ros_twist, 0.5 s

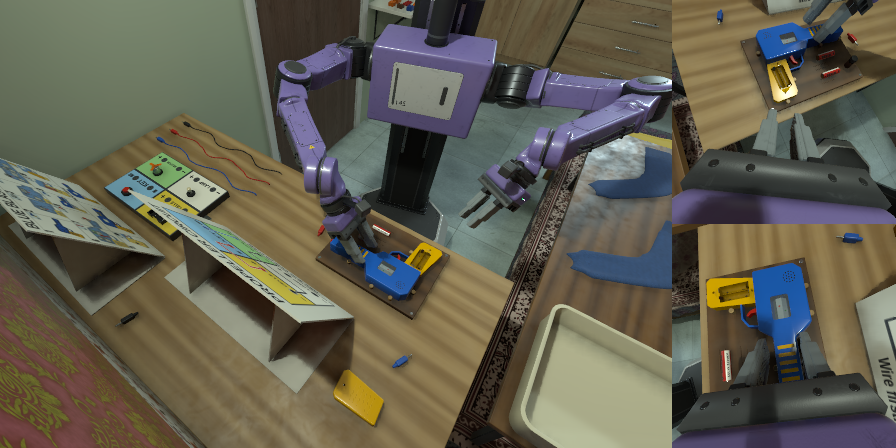R 655 -11 59, 15 56 -81, 96 -27 0, 44. L 523 199 117, 43 -47 -77, -74 -68 0, 22. Base. Camera 1100 76 707, -59 -21 -78, -35 94 1

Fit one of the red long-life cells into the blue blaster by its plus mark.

right_twist: {linear: {x: -0.116, y: -0.106, z: 0.060}, angular: {x: -0.06, y: 0.02, z: -0.47}}
right_gripper: {position: 0.044}
left_twist: {linear: {x: 0.096, y: -0.247, z: -0.044}, angular: {x: -0.03, y: -0.02, z: -1.22}}
left_gripper: {position: 0.022}
cmd_vel: {linear: {x: 0.000, y: 0.000}, angular: {z: 0.000}}
